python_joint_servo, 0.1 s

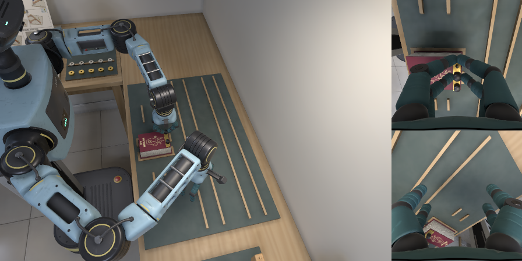R joints 82 56 -75 95 -94 98 -6, 503 -283 931, 0 0 -100, -71 -70 0, 93, tips 19 -55 131, 19 55 131, -19 55 131, -19 -55 131. L joints 94 6 -96 84 -88 95 78, 439 -17 899, -1 18 -98, 100 0 -1, 0, tips 19 7 128, 19 -6 128, -19 -12 130, -19 14 130. Torso joints 640. Base. Camera 384 -607 1711, 17 55 -82, 97 -23 5
right.servo_j([1.426, 0.973, -1.308, 1.665, -1.644, 1.715, -0.105])
right.gripper.move(0.093)
right.move_thumb(0.019, -0.055, 0.131)
right.move_index(0.019, 0.055, 0.131)
right.move_middle(-0.019, 0.055, 0.131)
right.move_ring(-0.019, -0.055, 0.131)
left.servo_j([1.634, 0.100, -1.675, 1.464, -1.533, 1.655, 1.353])
left.gripper.move(0.000)
left.move_thumb(0.019, 0.007, 0.128)
left.move_index(0.019, -0.006, 0.128)
left.move_middle(-0.019, -0.012, 0.130)
left.move_ring(-0.019, 0.014, 0.130)
torso.move(0.640)
base.move(0.000, 0.000, 0.000)

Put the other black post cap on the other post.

right.servo_j([1.425, 0.974, -1.308, 1.665, -1.643, 1.715, -0.107])
right.move_index(0.019, 0.054, 0.131)
left.servo_j([1.631, 0.098, -1.677, 1.465, -1.539, 1.648, 1.356])
left.gripper.move(0.003)
left.move_thumb(0.019, 0.010, 0.129)
left.move_index(0.019, -0.010, 0.130)
left.move_middle(-0.019, -0.009, 0.129)
left.move_ring(-0.019, 0.011, 0.129)
